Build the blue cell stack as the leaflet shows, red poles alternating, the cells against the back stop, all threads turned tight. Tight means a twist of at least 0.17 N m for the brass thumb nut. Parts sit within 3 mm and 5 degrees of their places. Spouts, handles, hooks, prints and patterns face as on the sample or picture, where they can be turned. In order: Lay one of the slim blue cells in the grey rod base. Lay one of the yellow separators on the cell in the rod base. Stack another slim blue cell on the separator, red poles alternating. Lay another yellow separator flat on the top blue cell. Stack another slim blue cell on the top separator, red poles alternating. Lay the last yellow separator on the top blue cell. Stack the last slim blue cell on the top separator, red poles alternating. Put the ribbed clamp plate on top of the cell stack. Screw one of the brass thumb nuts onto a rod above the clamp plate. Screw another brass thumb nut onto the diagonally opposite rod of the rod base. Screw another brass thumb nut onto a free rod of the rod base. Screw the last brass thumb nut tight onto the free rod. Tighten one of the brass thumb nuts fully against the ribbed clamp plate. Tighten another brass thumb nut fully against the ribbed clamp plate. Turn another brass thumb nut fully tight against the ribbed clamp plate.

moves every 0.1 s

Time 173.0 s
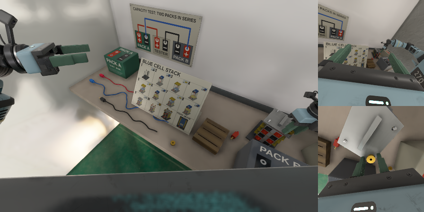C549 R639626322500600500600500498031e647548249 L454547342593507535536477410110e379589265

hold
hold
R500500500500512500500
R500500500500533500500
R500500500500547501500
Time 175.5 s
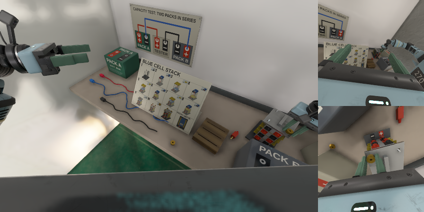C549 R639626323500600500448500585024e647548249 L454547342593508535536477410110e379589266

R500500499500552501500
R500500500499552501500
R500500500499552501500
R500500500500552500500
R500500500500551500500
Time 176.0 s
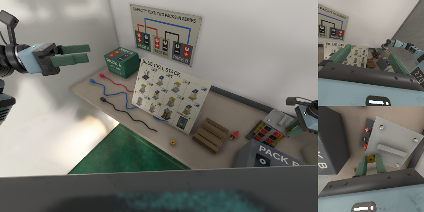C549 R639626323500600500542500591024e647548249 L454547342593508535536477410110e379589266

R500500500500551500500
R500500500500552500500e501496501
R500500500500541501500
R500500500500524501500
hold
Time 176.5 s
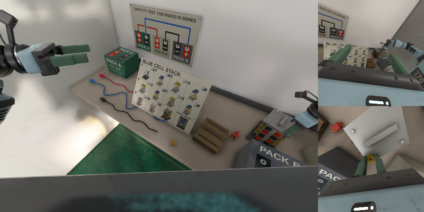C549 R639626323500600500593500537024e647547249 L454547342593507535536477410110e379589265

hold
hold
R500500500499499500510
hold
R500500500500500500500
hold
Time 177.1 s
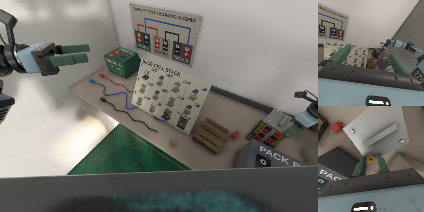C549 R639626323500600500593500537034e647547249 L454547342593508535536477410110e379589265

R500500500500488500500
R500500500500467500500
R500500500500452500500
R500500500501447500500
R500500500501447500500
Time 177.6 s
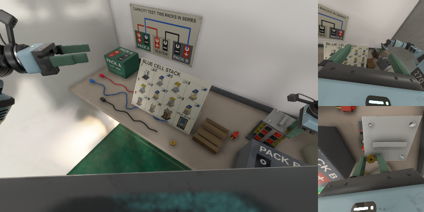C549 R639626323500600500553500585034e647548249 L454547342593507535536477410110e379589265

R500500500500447499500
R500501500500447499500
R500500501500446500500
R500500500500447500500
R500500500501447500500
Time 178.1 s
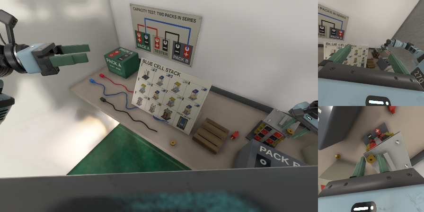C549 R639626323499600500457500590034e647548249 L454547342593507535536477410110e379589265

R500500500501447499500
R500500500500447499500
R500500500500446499500
R500500500500447500500e500497501
R500500499500447500500
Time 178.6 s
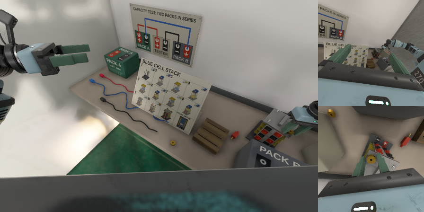C549 R639626323499600499401500512034e647548249 L454547342593507535536477410110e379589266

R500499500500446500500
R500501500500446499500
R500500501501447499500
R500500500501447500500
R500500499500447500500
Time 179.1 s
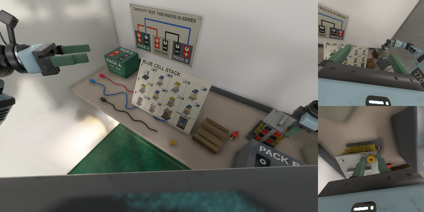C549 R639626323499600500437499422034e647548249 L454547342593507535536477410110e379589266

R500500500500447499500
R500500501500447499500
R500500500500447499500
R500500500500447500500
R500500499500446500500e501496500
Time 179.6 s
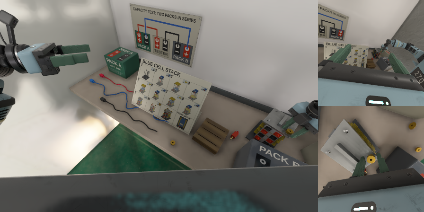C549 R639626323500600499532499405034e647548249 L454547342593507535536477410110e379589266

R500500500501446500500
R500499501501456500500
R500500500500479500500
hold
R500500500
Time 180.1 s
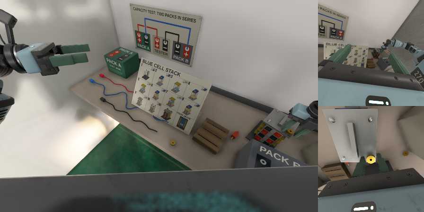C549 R639626323500600499579500438034e647547249 L454547342593508535536477410110e379589265

hold
R500500500500500500487
hold
hold
hold
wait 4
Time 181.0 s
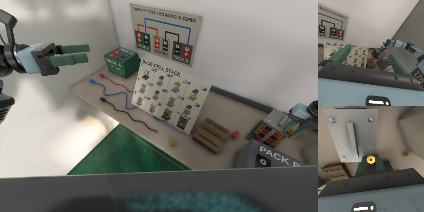C549 R639626323500600500579500438023e647547249 L454547342593507535536477410110e379589265

R500500500500512500497
R500500500500533500500
R500500500500548500500
R500500500500552500500
R500500500500553501500
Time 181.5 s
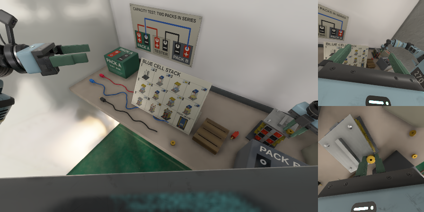C549 R639626323500600500528500404022e647548249 L454547342593507535536477410110e379589265

R500500500500553501500
R500500500499553501500
R500500500499553500500
R500500500499553500500
R500500500500553501500
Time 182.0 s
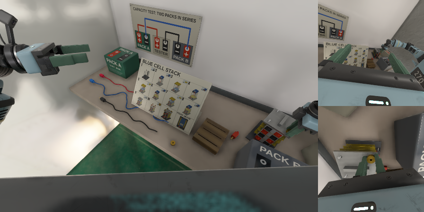C549 R639626323500600499434499425022e647548249 L454547342593507535536477410110e379589265

R500500500500553501500
R500500500500552501500
R500500500499552500500e500497501
R500500500499553501500
R500500500500553501500
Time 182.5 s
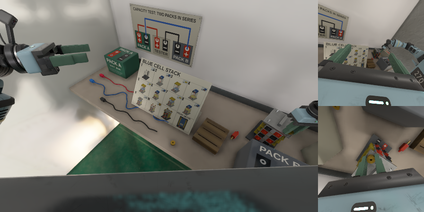C549 R639626323500600499401500514022e647548249 L454547342593507535536477410110e379589266

R500500500500553501500
R500500500500553501500
R500500500500553501500
R500500500500553500500
R500500500500553501500
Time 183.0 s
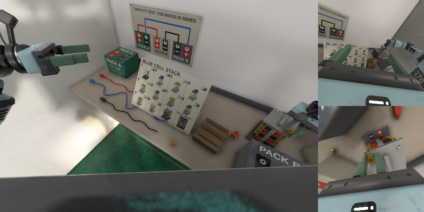C549 R639626323500600500459500591022e647548249 L454547342593507535536477410110e379589266

R500500500500553501500
R500500500500553501500
R500500500499553501500
R500500500499553501500e500497502
R500500500500541500500
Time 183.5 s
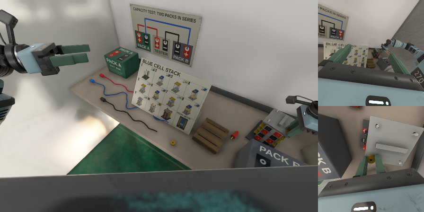C549 R639626323500600500554500584022e647548249 L454547342593507535536477410110e379589266

R500500500500520500500
hold
hold
R500500500500500500513
hold
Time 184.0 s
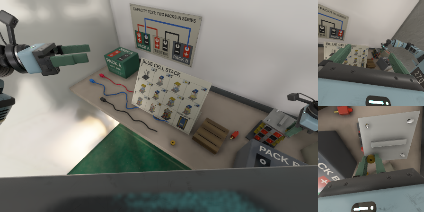C549 R639626323500600500568500573028e647548249 L454547342593508535536477410110e379589266

hold
hold
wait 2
R500490500
R497480500500498500507
R483477500500493500500
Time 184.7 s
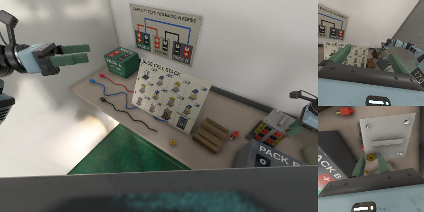C549 R639622323500600500567500574038e647547248 L454547342593507535536477410110e379589266

R467481501500489500500
R456489502500486500500
R450497502500484500500
R448502501500483500500
R447503501500483500500e494495523
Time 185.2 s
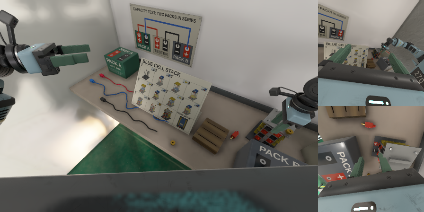C549 R618617323500600500548500588042e646547253 L454547342593508535536477410110e379589266

R447504501500484501500
R448505502500484501500
R448507501500483500500
R448507502500484500500
R448508501500484500500e480499537
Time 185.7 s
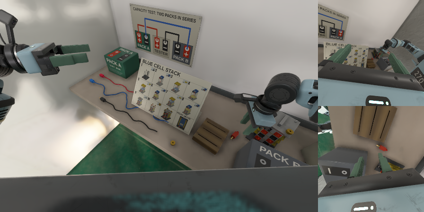C549 R587620324500600500515500599042e640545270 L454547342593508535536477410110e379589266

R448509501500483501500e477499538
R449510501500484501500e474501538
R449512501500484500500
R449513501500484500500
R450515501500484501500
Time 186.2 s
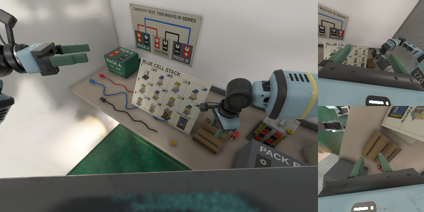C549 R559626324500600500484500599042e625547291 L454547342593508535536477410110e379589265

R451517501500483501500
R451518501500483500500e459509530
R452521501500484500500e457510527
R454523501501484500500e458514522
R457527500501484500500e459519518
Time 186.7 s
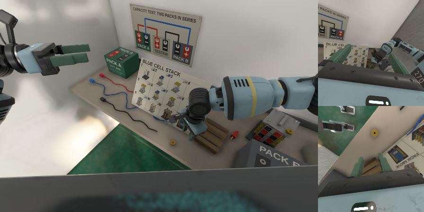C549 R533637325500600500454500589042e603553307 L454547342593508535536477410110e379589266

R461529501500485501500e461519514
R472526501500487501500
R482520500500491500500
R492511500501496500500
hold
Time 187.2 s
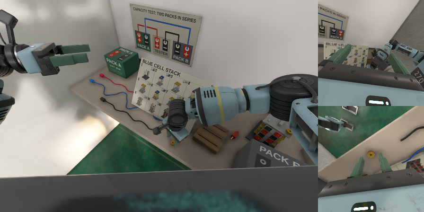C549 R519649325500600500437500578042e588561311 L454547342593507535536477410110e379589266

hold
hold
R500500500
hold
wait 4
R502511501499499500500
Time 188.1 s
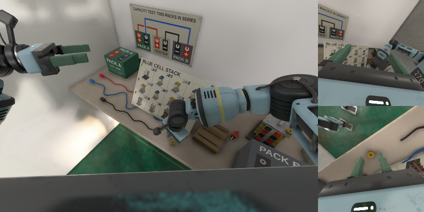C549 R519649325500600500437499578042e588561311 L454547342593507535536477410110e379589266

R504521501
R503523500
R501519501
R500512500
hold
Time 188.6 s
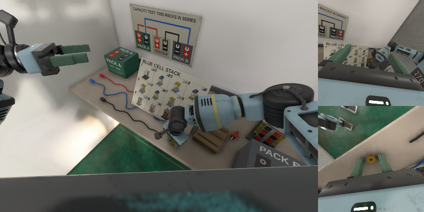C549 R520659325500600500437500577042e587568310 L454547342593507535536477410110e379589266

hold
R501500500500500500472
hold
R500500500
hold
hold
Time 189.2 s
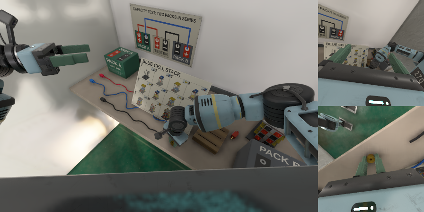C549 R520659325500600500437500577022e587568310 L454547342593507535536477410110e379589266

hold
hold
R500500500500500500490
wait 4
R500490500
R501479500e504485503
R505470501500496500500
R512466503500491500500
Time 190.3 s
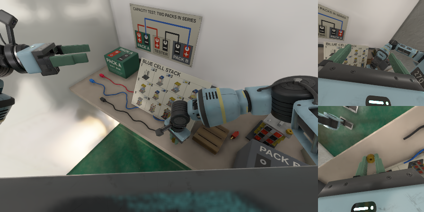C549 R522649325500600500433500575022e590562311 L454547342593507535536477410110e379589265

R523464505500487500500
R534466508500485500500
R541471509500483500500e535475487
R544474509500483500500
R545477509500483499500
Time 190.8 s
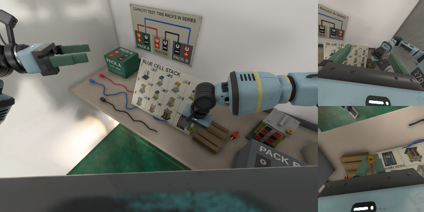C549 R542632330500600500414500552022e607549305 L454547342593507535536477410110e379589265

R547480510500483499500
R548483510500483500500
R548485511500483500500e529489476
R549487511500482499500e525490476
R549488511501482499500e524493476
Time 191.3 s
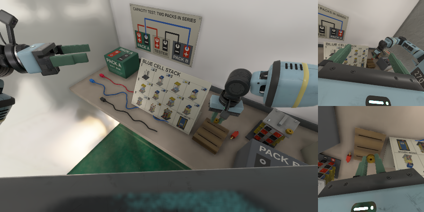C549 R568624336500600500402500521022e624544292 L454547342593507535536477410110e379589266

R550489510501483499500e522496476
R551491510500483499500e519498477
R550489512500483500500e516498479
R550493510500483500500e514500481
R550495510500482499500e512501483
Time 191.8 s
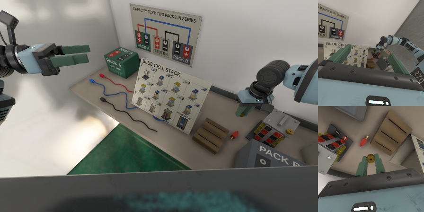C549 R596619341500600499401500489022e635542279 L454548342593508535536477410110e379589265

R551493511501482499500e509500486
R551494510501483499500e507500488
R551495510500483499500e505501492
R550496511500482499500e503502495
R550498511500482499500e501502499
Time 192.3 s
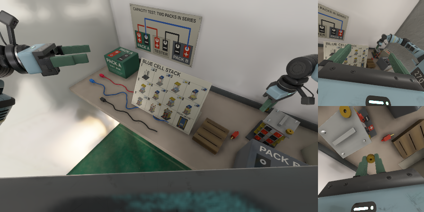C549 R623616347500600499410500457022e638543274 L454547342593508535536477410110e379589265

R550497511501483500500e499501501
R548499510501484499500
R538501508501486499500
R526505505500486499500
R513503503500474499500
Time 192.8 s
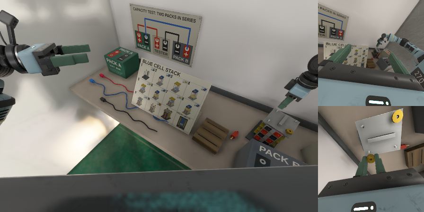C549 R644617352500600500427500432022e637545276 L454547342593508535536477410110e379589266

R504500501500460499500
R500500500501453499500e501500500
R499500500501452499500
R499500500500452499500
R500500500500452500500
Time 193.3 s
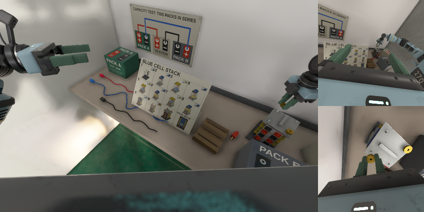C549 R644617352500600500506500400022e637545276 L454547342593507535536477410110e379589266

R500500500500452500500e500499500
R500500500500452499500
R500499500501451499500
R500500500501451500500
R500500499500452499500e500500500
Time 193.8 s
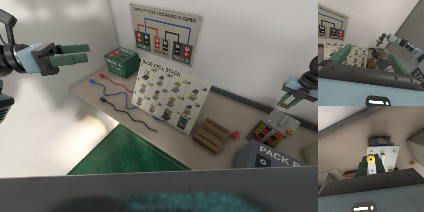C549 R644617352500600501583501444022e637546276 L454547342593507535536477410110e379589265

R500500500500455499500
R500499500500472500500
R500500500500490500500
R500500500
hold
hold
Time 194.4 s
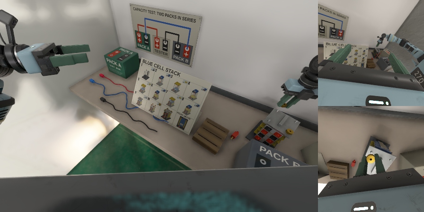C549 R644617352500600500597500475022e637546276 L454547342593507535536477410110e379589265

hold
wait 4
R501508500
R502514500
R502515500
R501510500
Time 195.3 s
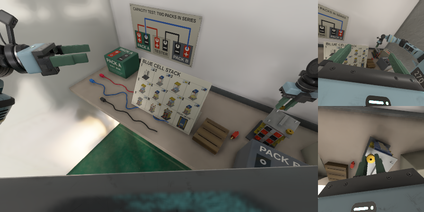C549 R644621352500600500597500475022e636548276 L454547342593508535536477410110e379589265

R500508500
R500506500
R500506500
R500505500
R500503500
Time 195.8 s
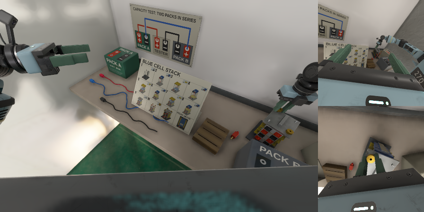C549 R644625352500600500597500475022e636549277 L454547342593508535536477410110e379589265

hold
hold
R500500500500500500509
hold
R500500500500511500500e499496501
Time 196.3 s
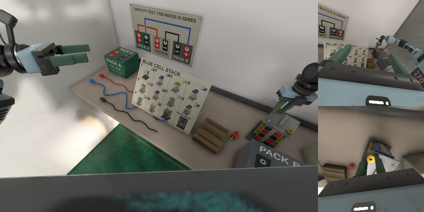C549 R644625352500600500596500473022e636550277 L454547342593507535536477410110e379589266

R500500500500532501500
R500500500500547501500
R500500500500551501500
R501500500500552501500e500497501
R501500500499552501500
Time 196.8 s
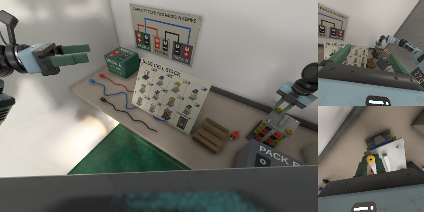C549 R644625352500600501540501408023e636548278 L454547342593507535536477410110e379589266

R501500500499552501500
R501500499500552501500
R501500499500552501500e500497500
R501500499499552501500
R501500499499552501500
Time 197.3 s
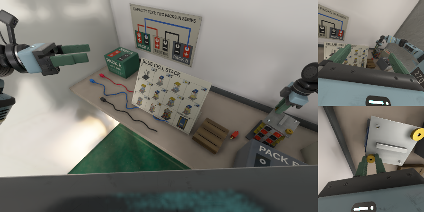C549 R644626353499600501446500416023e635548278 L454547342593507535536477410110e379589266

R501500499499552501500
R501500498499552501500
R500500498499552501500e500496500
R500500498499552501500
R500500498499552501500
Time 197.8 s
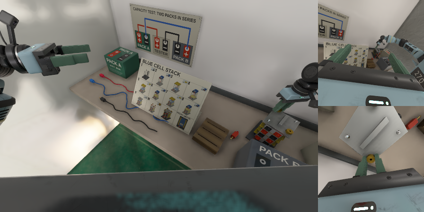C549 R644626352500600501400500498023e635547278 L454548342593508535536477410110e379589266

R500500498499552501500
R499500498499552502500e500497501
R499500498499552502500
R499500498499551501500
R499500498499551501500
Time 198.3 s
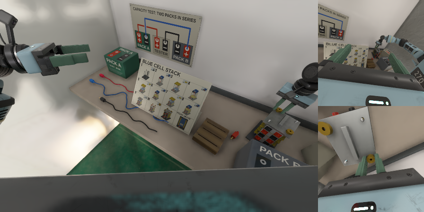C549 R645625352500600501442500582023e635547278 L454547342593508535536477410110e379589265

R499500498499552502500e499497501
R498500499500552502500
R498500499500552501500
R498500499499552501500
R498500499499551502500e499497502
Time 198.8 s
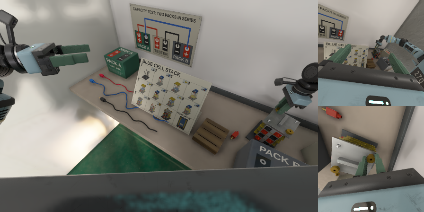C549 R645625352500600500536499593023e635546278 L454547342593508535536477410110e379589265

R498500499500551502500
R498500500500552501500
R499500500499552501500
R499500500499552501500e497495503
R499500500500540501500
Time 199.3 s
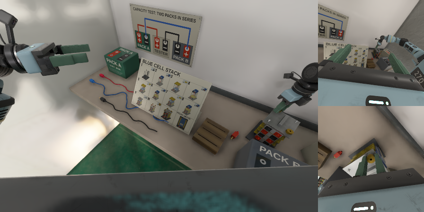C549 R645625352500600500595500531023e635544279 L454547342593507535536477410110e379589266

R499500500500519501500
hold
hold
R499500500500500500511
hold
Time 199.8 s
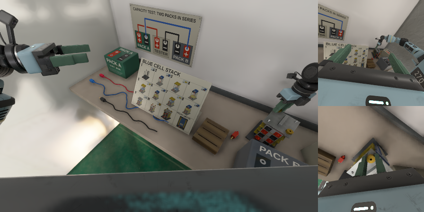C549 R644626352500600500599500514031e635544279 L454547342593508535536477410110e379589266

hold
hold
R500500500500496500500
R501500500500478500500
R501500500500459500500
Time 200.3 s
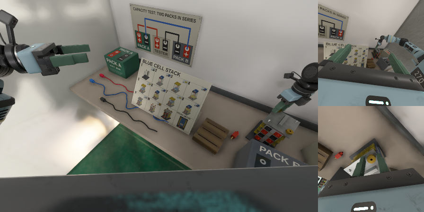C549 R644625352500600500596500528034e635544279 L454547342593507535536477410110e379589266

R500500500500450499500
R500500500501448499500e501501499
R500500500501448499500
R500500500500448499500
R500500500500448499500
